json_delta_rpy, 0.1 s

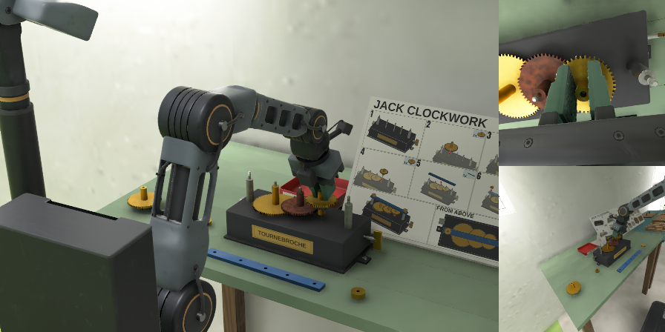R 546 -53 139, 41 -4 -91, -11 -99 0, 15. Base. Camera -885 -710 893, 79 46 -41, 49 -87 -3

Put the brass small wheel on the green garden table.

{"arm": {"position": {"x": 0.2, "y": -0.6, "z": 14.7}, "grip": 0.00}}
